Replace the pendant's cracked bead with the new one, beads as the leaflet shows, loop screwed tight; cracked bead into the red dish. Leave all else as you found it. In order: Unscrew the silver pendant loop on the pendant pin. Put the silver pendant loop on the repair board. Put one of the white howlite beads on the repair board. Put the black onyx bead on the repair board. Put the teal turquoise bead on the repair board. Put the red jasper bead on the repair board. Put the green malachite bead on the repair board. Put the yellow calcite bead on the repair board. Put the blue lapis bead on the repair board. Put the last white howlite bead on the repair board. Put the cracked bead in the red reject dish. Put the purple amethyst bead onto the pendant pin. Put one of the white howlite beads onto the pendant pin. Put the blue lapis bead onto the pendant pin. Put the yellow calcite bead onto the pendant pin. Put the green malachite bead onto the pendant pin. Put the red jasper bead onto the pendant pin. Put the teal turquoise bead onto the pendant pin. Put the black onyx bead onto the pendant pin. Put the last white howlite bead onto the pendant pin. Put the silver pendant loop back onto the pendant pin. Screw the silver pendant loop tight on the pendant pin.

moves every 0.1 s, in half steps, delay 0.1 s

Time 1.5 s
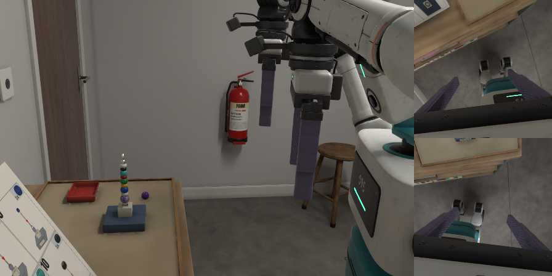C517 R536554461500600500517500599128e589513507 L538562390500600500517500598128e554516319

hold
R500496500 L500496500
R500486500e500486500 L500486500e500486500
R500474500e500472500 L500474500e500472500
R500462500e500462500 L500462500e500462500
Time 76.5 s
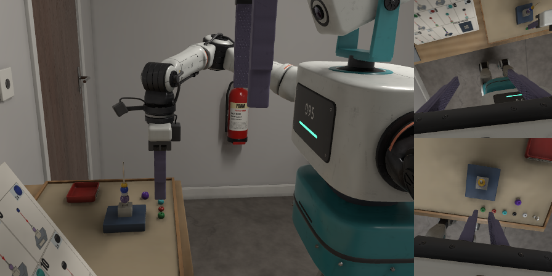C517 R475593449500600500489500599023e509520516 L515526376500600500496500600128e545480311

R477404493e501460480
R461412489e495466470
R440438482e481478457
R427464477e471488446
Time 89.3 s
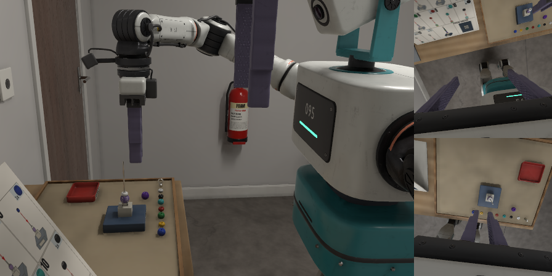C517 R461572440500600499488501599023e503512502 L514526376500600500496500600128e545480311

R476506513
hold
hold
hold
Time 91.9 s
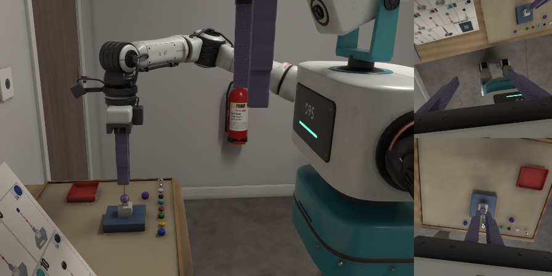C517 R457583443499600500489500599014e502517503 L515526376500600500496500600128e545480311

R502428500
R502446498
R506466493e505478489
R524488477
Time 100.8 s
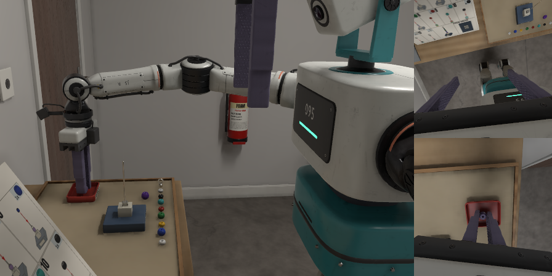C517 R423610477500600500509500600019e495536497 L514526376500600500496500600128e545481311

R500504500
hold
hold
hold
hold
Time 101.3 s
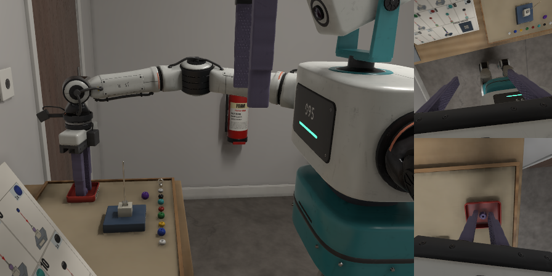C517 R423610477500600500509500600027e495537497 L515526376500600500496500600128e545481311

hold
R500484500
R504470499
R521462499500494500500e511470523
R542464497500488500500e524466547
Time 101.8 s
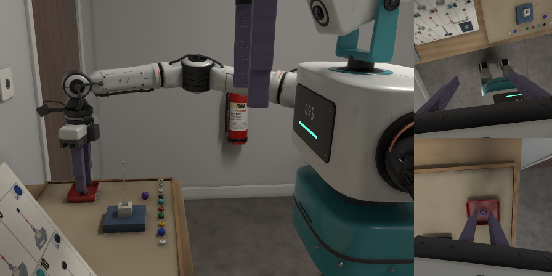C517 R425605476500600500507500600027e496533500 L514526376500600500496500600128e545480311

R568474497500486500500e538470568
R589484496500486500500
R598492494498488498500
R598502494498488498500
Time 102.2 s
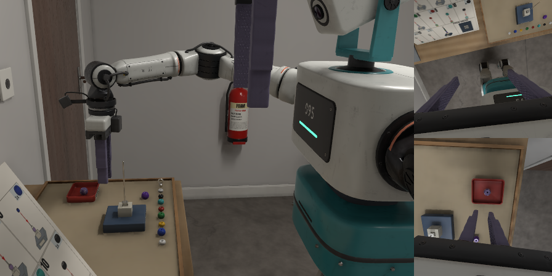C517 R443601475499600500497500600027e506528516 L515526376500600500496500600128e545480311

R596510493500486498500
R590518494500486498500
R564524496
R535524498
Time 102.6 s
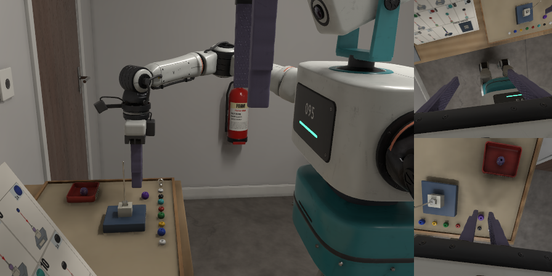C517 R461604474498600500488499599027e515529526 L515526376500600500496500600128e545480311

R515516499e503500503
Re498496498
hold
hold
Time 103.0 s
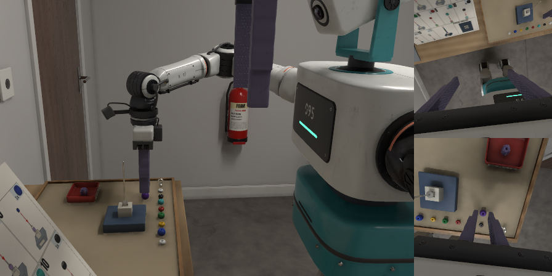C517 R463606474499600500489499599027e516529526 L515526376500600500496500600128e545480311

R500520500
R500534500
R500526500
R498512500
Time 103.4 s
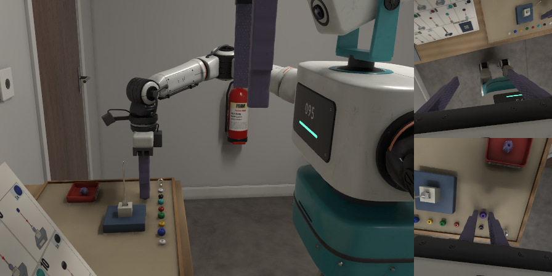C517 R463611474500600500489500599027e515531526 L514526376500600500496500600128e545480311

hold
hold
R500500500498500500489
hold
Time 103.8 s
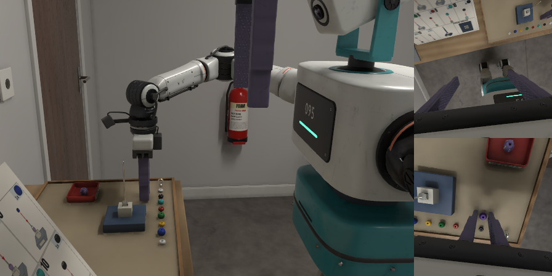C517 R463612474500600500489500599027e515531526 L515526376500600500496500600128e545480311

hold
hold
R502498500
R502484500
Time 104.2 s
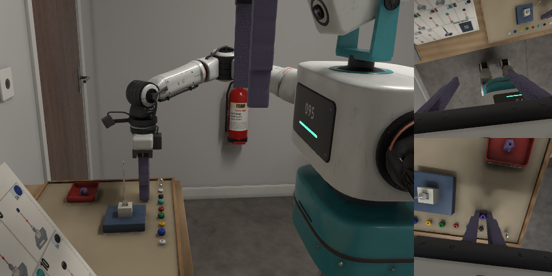C517 R463612474500600499489500599019e515531527 L514526376500600500496500600128e545480311

R500466500
R498440500
R498418498
R498408489502500498500e499460487
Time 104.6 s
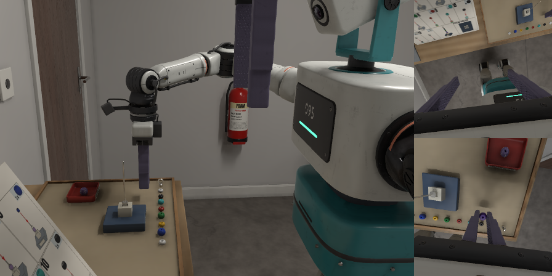C517 R463599474499600499489501599019e516527527 L514526376500600500496500600128e545480311

R496408481e491456477
R493412468e484460470
R492420453e480462463
R488434438e470464450
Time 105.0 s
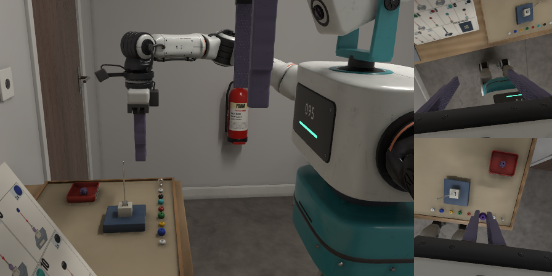C517 R462579466500600500489500599019e513518520 L515526376500600500496500600128e545481311

R484450425e466468441
R482472416
R482490416
R486500435
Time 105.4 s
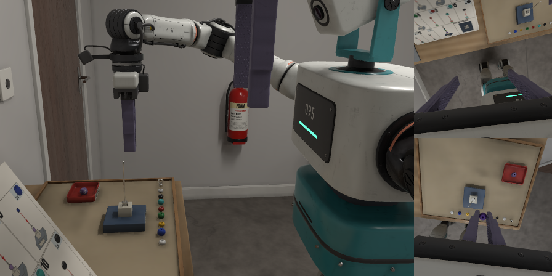C517 R458572449500600501489499599019e505513506 L515526376500600500496500600128e545480311

R491504459
R496504481
hold
hold
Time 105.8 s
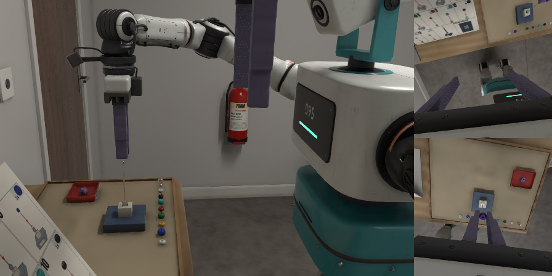C517 R457572443500600500488500599019e503513501 L515526376500600500496500600128e545480311

hold
hold
R498504500
R498508500
R498516500
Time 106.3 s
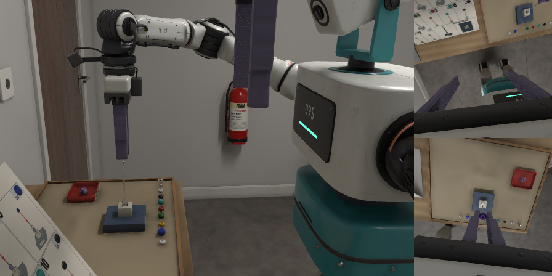C517 R456573443500600500489500599019e503513501 L515526376500600500496500600128e545481311

R500522500
R500536502
R500552502
R500570500e494524507
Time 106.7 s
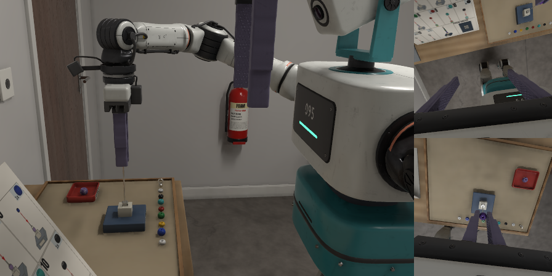C517 R456580443500600500489500599019e502517502 L515526376500600500496500600128e545481311

R500578498e494526507
R500570498e493528505
R500554500498500500510e495524505
R500532500498500500508
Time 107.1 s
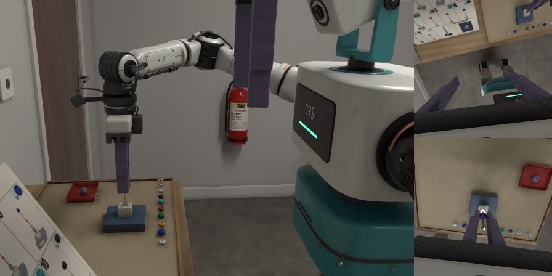C517 R456596443500600500488500599019e500522503 L514526376500600500496500600128e545480311

R500514500
hold
hold
hold
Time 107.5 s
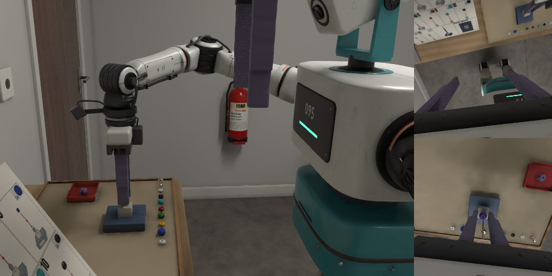C517 R456599443500600500488500599027e500523503 L515526376500600500496500600128e545480311

hold
hold
R500480500
R500458500
R498432500
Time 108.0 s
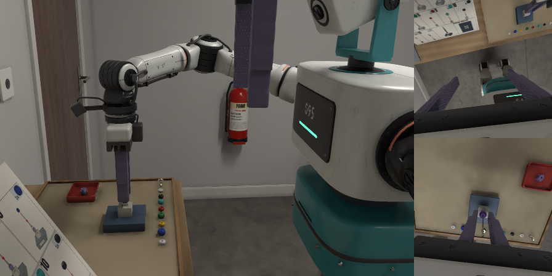C517 R456594443500600500488500599027e500521503 L514526376500600500496500600128e545480311

R500414500
R500410500
R500420500e511460488
R502442498e509468490
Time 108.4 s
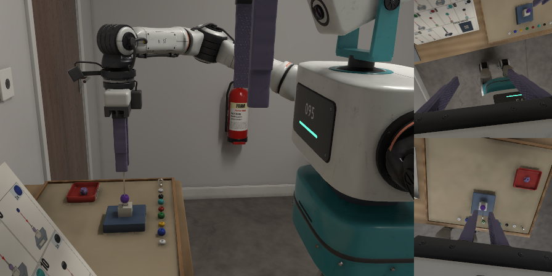C517 R456575443500600499489501599027e503513502 L515526376500600500496500600128e545480311

R508464494502500500496
R523486481
R539504464
R552524450
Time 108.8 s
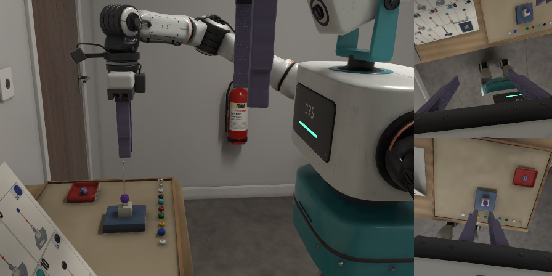C517 R460571440500600500489500599023e503511501 L514526376500600500496500600128e545480311

R560540446
R557554449
R549564456498500500500
R543574463e487518485
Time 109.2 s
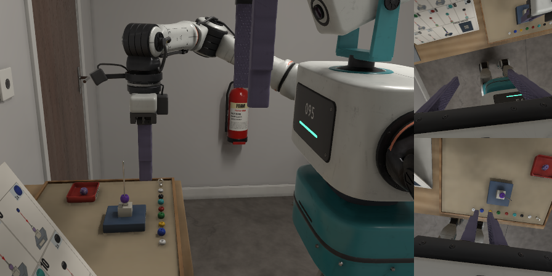C517 R474582427499600501489499599023e501513497 L515526376500600500496500600128e545480311

R536580469e486522482
R524582477e483530486
R516582485e484534490
R508564494
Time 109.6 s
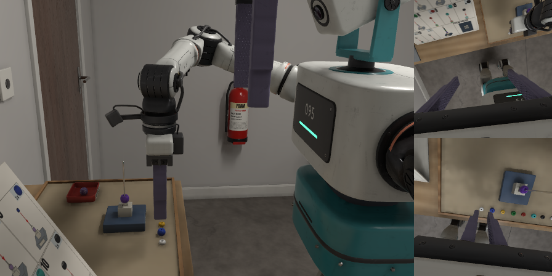C517 R479601422500600500489500599023e497519493 L515526376500600500496500600128e545480311

R503540497
R500518500
R500506500
hold
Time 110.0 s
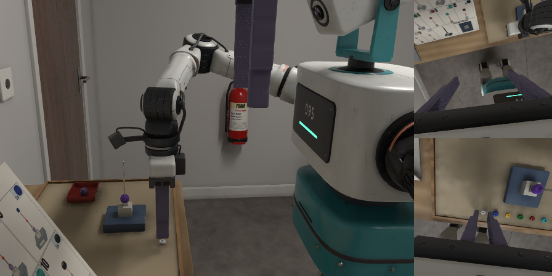C517 R480606422500600500489500599023e496522493 L515526376500600500496500600128e545481311

hold
R500518500
R498536500
R498530500
R500514500
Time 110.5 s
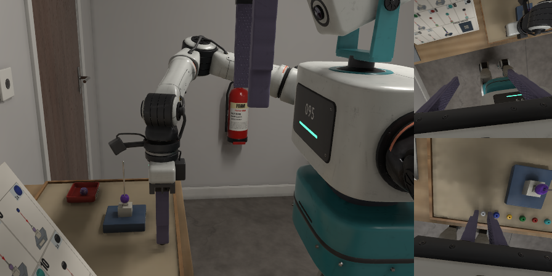C517 R480611422500600500489500599023e495524492 L515526376500600500496500600128e545481311

hold
hold
R498500500500500500488
hold
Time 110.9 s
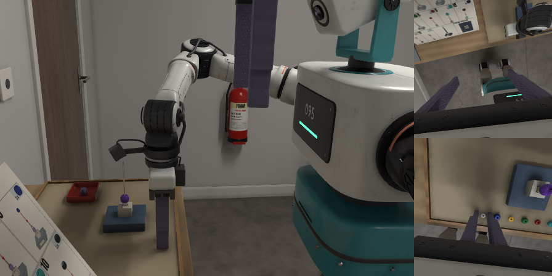C517 R480612422500600500489500599023e495525492 L515526376500600500496500600128e545481311

R500500500
hold
R500498500
R500484500
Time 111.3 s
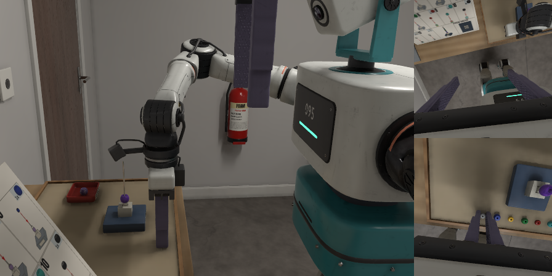C517 R480612422500600500489500599014e495525492 L515526376500600500496500600128e545481311

R500466500
R500440502
R497418503e515458507
R492408506e518454510
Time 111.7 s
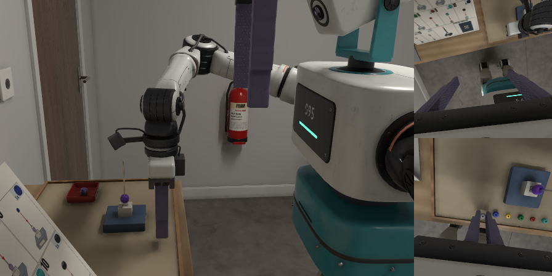C517 R479602422500600500489500599014e497518494 L514526376500600500496500600128e545480311

R487408513e518462510
R476414523e517470514
R466420531e517476516
R453434543e514484518
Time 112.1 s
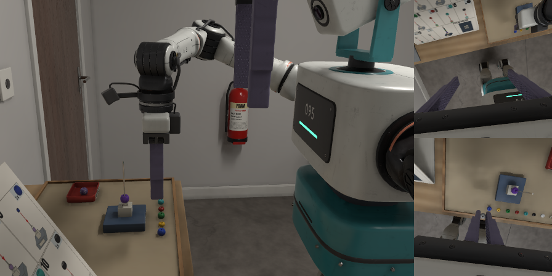C517 R475582426500600500489500599014e501511497 L515526376500600500496500600128e545480311

R443452553e512492519
R436470557
R436488557
R450502546
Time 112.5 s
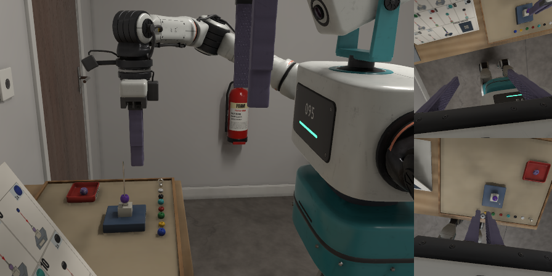C517 R462572437500600499489501599014e503512501 L515526376500600500496500600128e545480311

R469506530
R484504515
hold
hold
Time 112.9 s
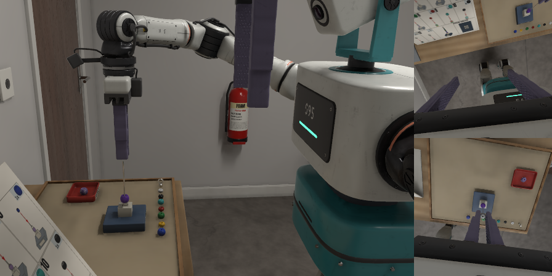C517 R456573443500600500489500599014e503513502 L515526376500600500496500600128e545480311

hold
R500504498
R500508498
R500516500
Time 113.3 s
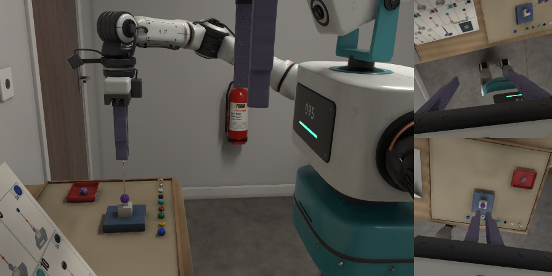C517 R457574443500600500489500599014e503513502 L515526376500600500496500600128e545480311

R500524500
R500548500
R500570500
R500580500e494530509
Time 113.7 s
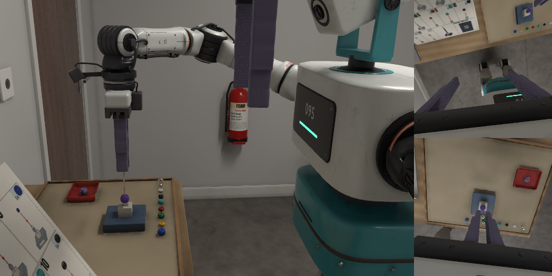C517 R457584443500600500489500599014e501518503 L515526376500600500496500600128e545480311

R500574500500500500510e495524505
R500546500500500500509
R500518500
hold
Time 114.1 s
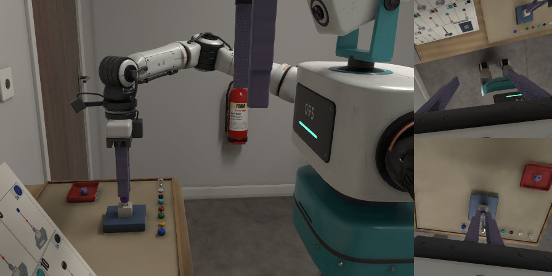C517 R457595443500600500489500599017e500521503 L514526376500600500496500600128e545480311

hold
hold
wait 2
R500484500
R500464500
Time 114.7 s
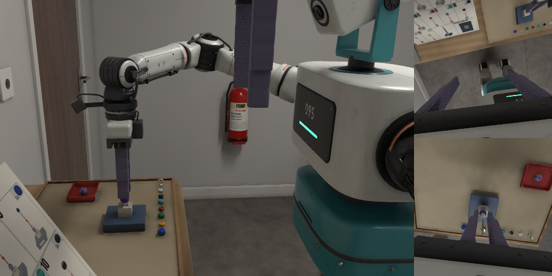C517 R457594443500600500489500599023e501521503 L514526376500600500496500600128e545481311

R500442500
R500424500
R500420500
R500428500
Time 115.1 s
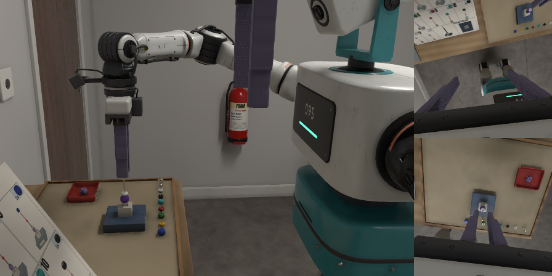C517 R456579443500600500489500599023e502515503 L515526376500600500496500600128e545480311

R502448498
R509468496500500500504
R533490481e508484502
R557510468e507488504
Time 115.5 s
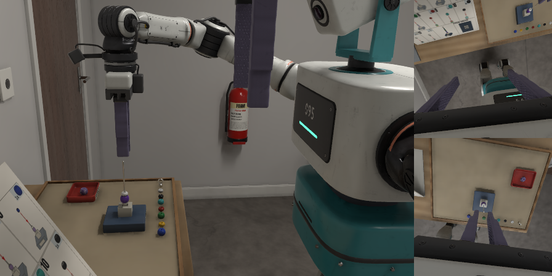C517 R460571441500600500489500599023e504511502 L514526376500600500496500600128e545480311

R566538464e503500505
R566562464
R554580469
R543590475
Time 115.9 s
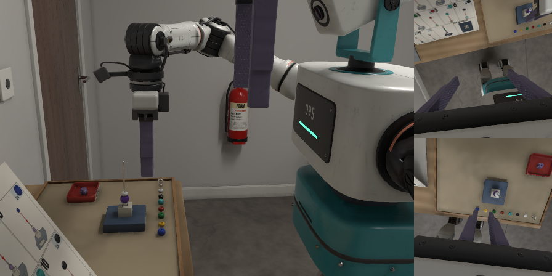C517 R472581434499600500489500599027e504512502 L515526376500600500496500600128e545481311

R531598482
R519596490e483536492
R509574496e489526495
R502550498
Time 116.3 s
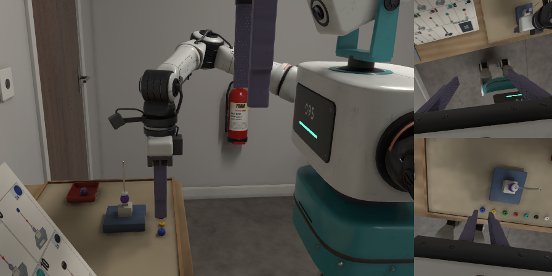C517 R478603431500600500489500599027e499521501 L514526376500600500496500600128e545480311

R500524500
R500506500
hold
hold
R498518500
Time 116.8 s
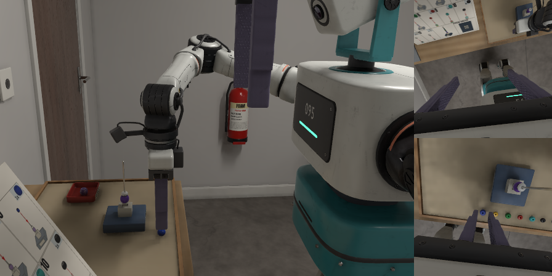C517 R478606431500600500489500599027e499522501 L515526376500600500496500600128e545480311

R498534500
R500530498
R500514500500498500500
hold
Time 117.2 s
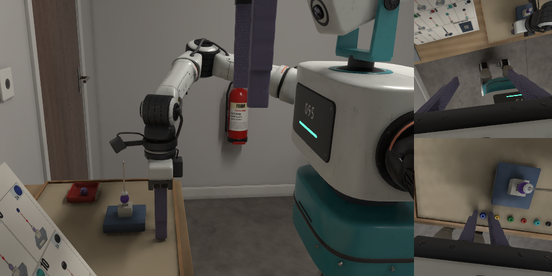C517 R478612431500600500488500599027e498525500 L514526376500600500496500600128e545480311

R500500500
R500500498500500500487
hold
R500500500
hold
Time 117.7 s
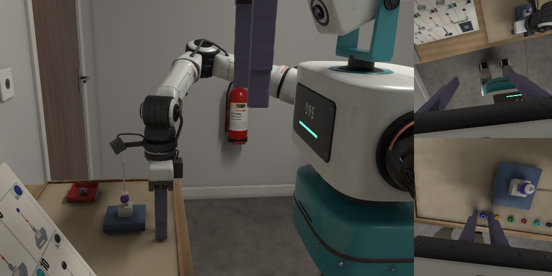C517 R478612430500600500488500599027e498525500 L515526376500600500496500600128e545480311

hold
hold
R500496500
R500480500
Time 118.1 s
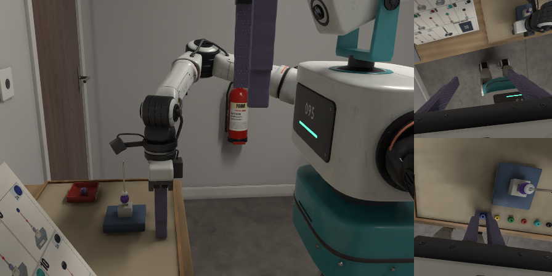C517 R478612430500600500488500599017e498525500 L515526376500600500496500600128e545480311

R500460500
R498432502
R497408503e517456506
R490396506e519452504
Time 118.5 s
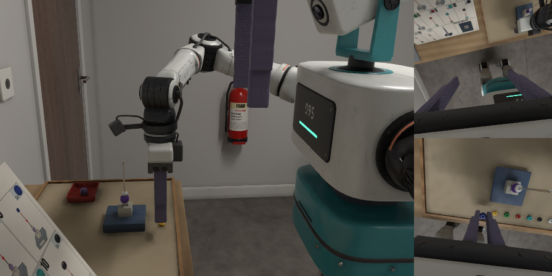C517 R478597431500600500488500599017e500519502 L514526376500600500496500600128e545481311

R482398508e518458502
R469406518e514466501
R453416528
R434442538
